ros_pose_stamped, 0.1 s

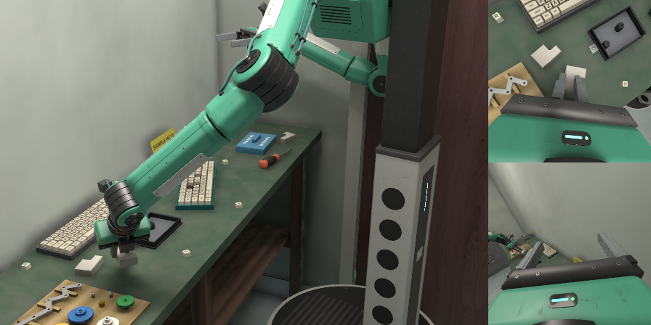R 511 -43 377, 50 86 -2, 86 -51 -4, 110. L 284 710 69, 47 -29 -83, -52 -86 0, 18. Camera -617 1539 801, 51 -76 -40, -83 -55 -1
right_pose: {position: {x: 0.5109, y: -0.0433, z: 0.3772}, orientation: {x: -0.626, y: -0.343, z: -0.601, w: 0.360}}
right_gripper: {position: 0.1100}
left_pose: {position: {x: 0.2841, y: 0.7105, z: 0.0689}, orientation: {x: 0.922, y: -0.257, z: 0.277, w: 0.080}}
left_gripper: {position: 0.0180}

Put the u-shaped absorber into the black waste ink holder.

right_pose: {position: {x: 0.5107, y: -0.0436, z: 0.3776}, orientation: {x: -0.625, y: -0.342, z: -0.601, w: 0.361}}
left_pose: {position: {x: 0.2866, y: 0.7029, z: 0.0814}, orientation: {x: 0.936, y: -0.204, z: 0.281, w: 0.065}}
left_gripper: {position: 0.0177}
